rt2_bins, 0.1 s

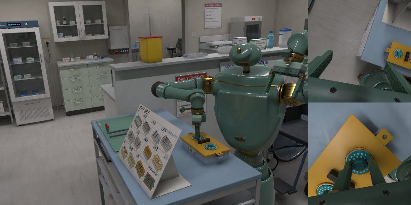R 393 -151 81, 0 0 -100, -90 -43 0, 33. L 477 262 389, 41 -17 -89, -38 -93 1, 110. Base. Camera 1574 504 679, -75 -60 -29, -61 79 -5

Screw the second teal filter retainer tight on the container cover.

0 129 128 128 128 127 169 178 128 128 128 128 128 128 0 128 128 128
